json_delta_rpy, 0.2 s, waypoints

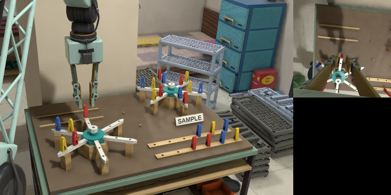R 589 -346 926, 0 0 -100, -4 -100 0, 32. Base. Camera -568 -77 1538, 82 -36 -45, -39 -92 5

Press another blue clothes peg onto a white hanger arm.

{"arm": {"position": {"x": -12.2, "y": -27.0, "z": 19.4}, "rotation": {"roll": 0.2, "pitch": 0.2, "yaw": 0.0}}, "base": {"forward": 0.0, "left": -0.1, "turn_left": 0.0}}
